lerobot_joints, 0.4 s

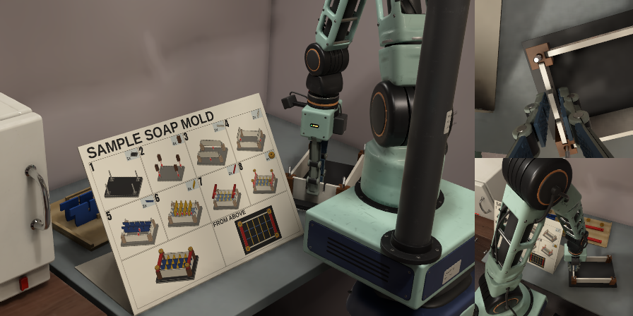R joints 37 24 11 138 -13 19 -36, 313 -141 64, 0 1 -100, 37 -93 0, 16. Torso joints 426. Base. Camera -543 996 796, 62 -65 -43, -71 -70 3
{"j1.pos": 36.6, "j2.pos": 24.1, "j3.pos": 10.8, "j4.pos": 138.3, "j5.pos": -13.2, "j6.pos": 18.6, "j7.pos": -36.2, "grip.pos": 12, "t1.pos": 425.7, "forward.pos": 0.0, "left.pos": 0.0, "turn_left.pos": 0.0}

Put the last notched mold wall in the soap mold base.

{"j1.pos": 37.6, "j2.pos": 22.3, "j3.pos": 11.9, "j4.pos": 138.4, "j5.pos": -12.3, "j6.pos": 20.3, "j7.pos": -37.0, "grip.pos": 12, "t1.pos": 425.7, "forward.pos": 0.1, "left.pos": -0.1, "turn_left.pos": 0.0}
